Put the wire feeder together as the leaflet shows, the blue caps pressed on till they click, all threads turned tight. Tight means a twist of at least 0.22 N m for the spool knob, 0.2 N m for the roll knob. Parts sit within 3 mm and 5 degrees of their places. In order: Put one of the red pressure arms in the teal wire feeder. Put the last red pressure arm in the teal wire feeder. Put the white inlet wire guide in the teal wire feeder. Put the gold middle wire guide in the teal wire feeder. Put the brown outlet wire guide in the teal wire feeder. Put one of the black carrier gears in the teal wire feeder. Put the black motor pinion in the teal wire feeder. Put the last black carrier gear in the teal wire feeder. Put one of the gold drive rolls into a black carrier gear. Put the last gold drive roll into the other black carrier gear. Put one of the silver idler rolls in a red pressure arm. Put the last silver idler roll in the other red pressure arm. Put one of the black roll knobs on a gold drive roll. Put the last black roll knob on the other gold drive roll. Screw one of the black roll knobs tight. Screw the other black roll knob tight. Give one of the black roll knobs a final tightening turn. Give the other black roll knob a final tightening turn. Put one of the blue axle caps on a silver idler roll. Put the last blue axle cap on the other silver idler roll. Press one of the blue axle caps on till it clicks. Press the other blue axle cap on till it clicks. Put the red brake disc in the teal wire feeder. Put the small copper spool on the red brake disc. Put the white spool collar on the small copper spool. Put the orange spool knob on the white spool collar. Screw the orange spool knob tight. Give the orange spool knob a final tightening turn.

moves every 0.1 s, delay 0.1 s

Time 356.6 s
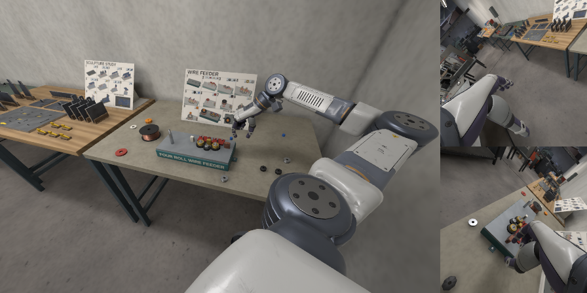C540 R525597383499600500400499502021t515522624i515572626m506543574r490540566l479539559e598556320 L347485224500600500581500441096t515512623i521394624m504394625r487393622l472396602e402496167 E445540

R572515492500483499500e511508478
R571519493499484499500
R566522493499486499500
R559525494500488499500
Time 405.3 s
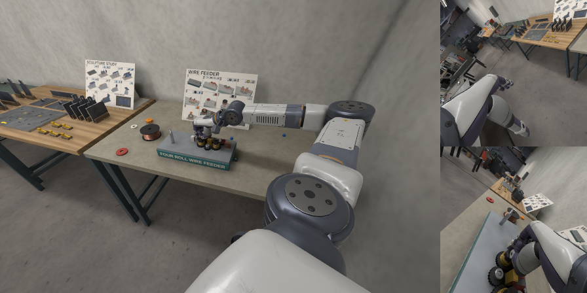C540 R473607396472595514415468543000t521544580i517551625m506544575r490540566l478539560e581556342 L347485224500600500581500441096t515512623i521394624m504394625r487393622l472396602e403496167 E446540

R516499498i499502500
R513499493i500499500
R508500489i500497499
R504500486i501493498
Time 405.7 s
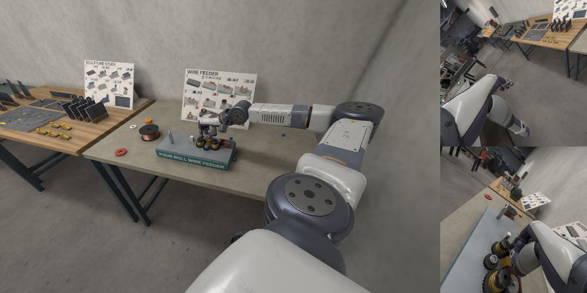C540 R479606395472595515415468543000t521544580i516557627m506544575r490540566l478539560e584556339 L347485224500600500581500441096t515512623i521394624m504394625r487393622l472396602e403496167 E445540

R499501483i502489497
R492500482
R485500482i502489497
R478499482i502487496
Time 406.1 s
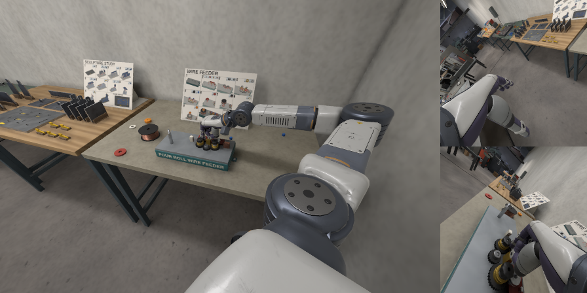C540 R479606392472595516416468544000t521544580i516557627m506544575r490540566l478539560e584555336 L347484224500600500581500441096t515512623i521394624m504394625r487393622l472396602e402495166 E445540

R475500484i502488496
R473500487i502489496
R474501490
R477501493
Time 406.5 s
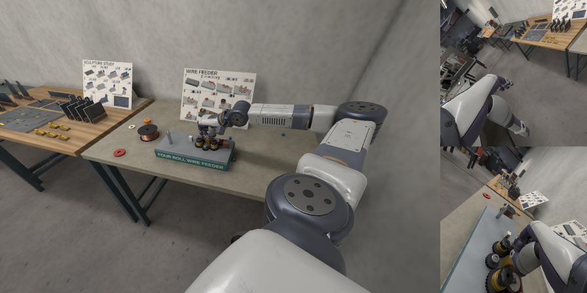C540 R476606394472595517417468545000t521544580i518544623m506544575r490540566l478539560e580556339 L347484224499600500581500441096t515512623i521394624m504394625r487393622l472396602e401495165 E445540

R482501495
R489501497i499505502
R498501498i499503501
R509501499i500499499
